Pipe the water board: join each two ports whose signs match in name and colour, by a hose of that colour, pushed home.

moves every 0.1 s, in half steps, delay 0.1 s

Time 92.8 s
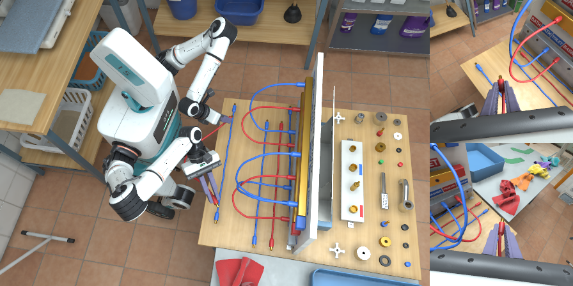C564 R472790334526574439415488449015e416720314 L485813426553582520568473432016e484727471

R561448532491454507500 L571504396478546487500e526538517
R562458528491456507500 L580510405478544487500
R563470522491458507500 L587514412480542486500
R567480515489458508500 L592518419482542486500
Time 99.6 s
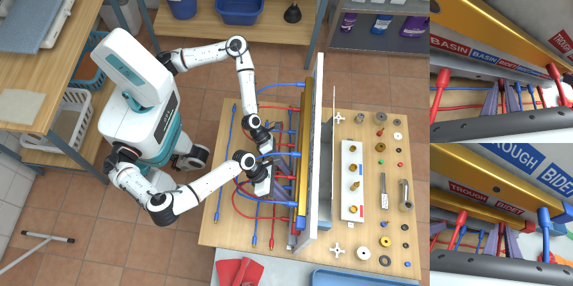C564 R539798330560571464485466407016e436741314 L545825370555559441488436424016e497755477

hold
R494502501500500502512 L498502498500500500512
hold
hold
hold
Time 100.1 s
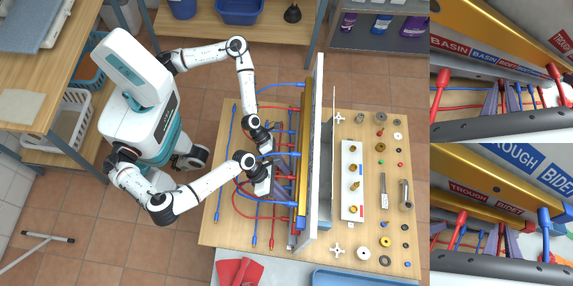C564 R539798330560571464485466407016e436741314 L545825370556559441488436424024e497755477

L500498500
hold
hold
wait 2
R496496503 L497496504
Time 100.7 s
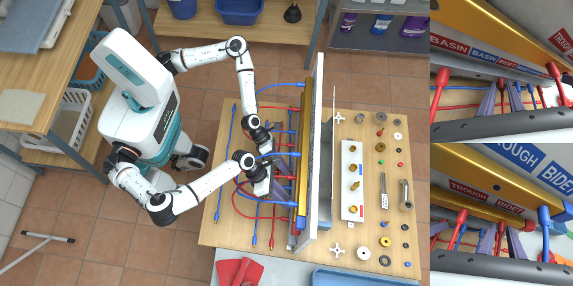C564 R538798330559572464485466407028e436741314 L545825369555559441488436424028e497755477

R491488505 L493490509
R477472511 L486482514
R464456515 L480480519
R449442515 L482480516
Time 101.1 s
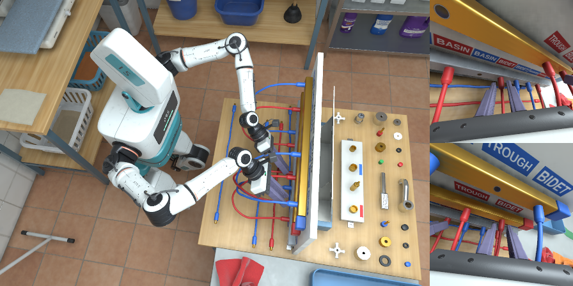C564 R534794332559572464485465407028e434739313 L542823372555559441488436424028e497754479

R441436514 L487486508
R439432510 L492490503
R439432510 L492492501
R439432508500502502500 L490492503500500502500
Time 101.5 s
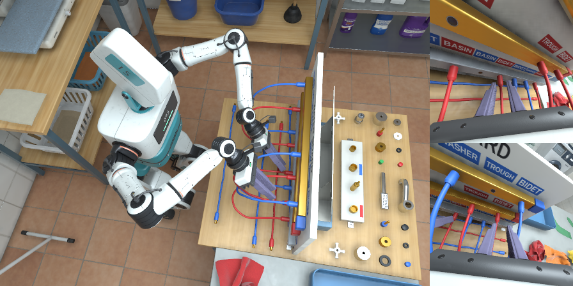C564 R522779335560571464485466407028e426732311 L540820374556559441488436424028e496752482

R440436504502504502500 L485490508501498504500
R445452495508512503500 L469484526497494510500
R449470482515520506500e471484496 L454478546496490519500e483468543
R458486473519526508500 L438474565497488527500e473458558
